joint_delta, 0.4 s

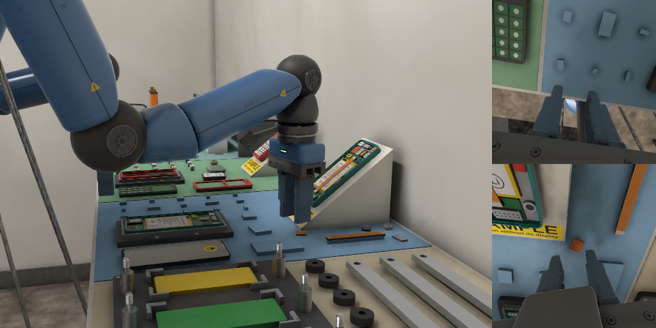R joints -20 16 92 0 -108 2, 500 -59 33, 0 0 -100, 31 -95 0, 31. L joints -26 -39 142 0 -103 -153, 187 162 39, 0 0 -100, 1 -100 0, 30. Torso joints 699. Base. Camera 224 -891 314, 22 95 -22, 97 -23 0

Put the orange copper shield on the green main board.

R501503496499501091500 L499500500500500501500 B500500500
